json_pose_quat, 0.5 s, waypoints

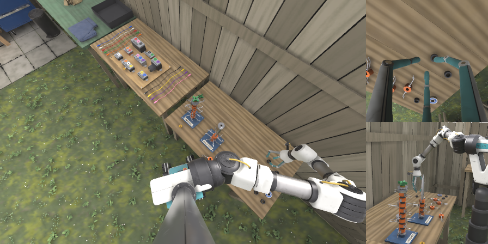R -24 -696 76, 0 7 -100, -87 -50 -3, 44, tips 0 -28 200, 24 14 199, -25 14 200. Base. Camera 42 -27 1163, 35 -9 -93, -27 -96 -1
{"arm": {"position": [-0.024, -0.696, 0.076], "rotation": [0.030, -0.866, 0.499, 0.019], "gripper": 0.044, "thumb": [0.000, -0.028, 0.200], "index": [0.024, 0.014, 0.199], "middle": [-0.025, 0.014, 0.200]}, "base": [0.000, 0.000, 0.000]}

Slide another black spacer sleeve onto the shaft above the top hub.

{"arm": {"position": [-0.041, -0.716, 0.053], "rotation": [0.022, -0.871, 0.491, 0.017], "thumb": [0.000, -0.029, 0.199], "index": [0.025, 0.015, 0.199], "middle": [-0.024, 0.014, 0.199]}}
